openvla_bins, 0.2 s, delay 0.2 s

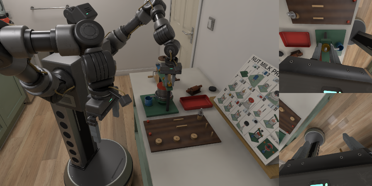R -103 103 603, 2 83 56, -36 53 -77, 110. L 168 -52 1055, 2 82 57, -100 -1 5, 26. Base. Camera 768, -2 -83 -56

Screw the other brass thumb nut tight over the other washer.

128 128 128 128 128 128 255 128 128 128 130 196 174 0 128 128 128
